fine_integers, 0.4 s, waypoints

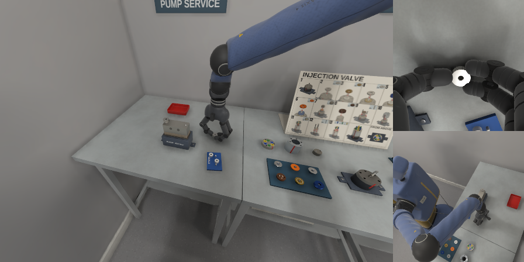R 658 -58 8, 0 0 -100, -49 -87 0, 14, tips 0 -19 158, 15 18 160, -15 17 159. Base. Head 3 40. Camera 141 1 478, 76 4 -65, 5 -100 0
65773,-5840,803,-30398,7900,75,1362,0,-1880,15788,1517,1780,15963,-1517,1684,15950,0,0,0,528,7007

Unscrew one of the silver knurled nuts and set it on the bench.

65752,-5793,343,-30393,7825,43,0,0,-1223,15480,1517,1127,15637,-1517,1240,15757,-5,6,5,552,7011
